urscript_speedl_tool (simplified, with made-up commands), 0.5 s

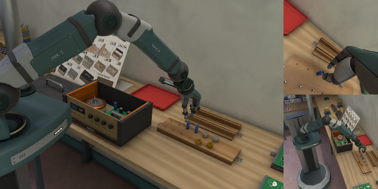R 227 632 1007, -1 99 -12, 79 9 61, 8, tips 16 30 125, 16 64 126, 6 43 74. Base. Camera 722, 2 48 88, 100 -5 0

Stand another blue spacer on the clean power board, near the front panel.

speedl(in_tool([0.006, 0.006, 0.059, 0.00, 0.00, 0.00]), a=5)
rq_move(232)
set_thumb([0.000, 0.000, 0.000])
set_index([0.000, 0.000, 0.000])
set_middle([0.000, 0.000, 0.000])
set_base([0.000, 0.000, 0.000])
